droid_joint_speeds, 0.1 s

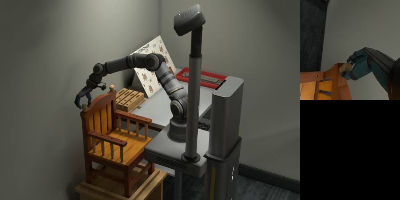R joints 23 44 32 75 9 42 -59, 608 66 526, 0 -2 -100, 64 77 -1, 31, tips 12 17 104, 18 61 105, 3 60 105. Torso joints 569. Base. Camera -810 1866 1782, 43 -77 -47, -87 -49 0

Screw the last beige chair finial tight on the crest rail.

[-0.50, 0.98, 0.12, -1.83, -0.37, 1.79, -1.08, 0.63, 0.000, 0.000, 0.000, 0.000, 0.000, 0.000, 0.000, 0.000, 0.000, 0.000, 0.000, 0.000, 0.00]
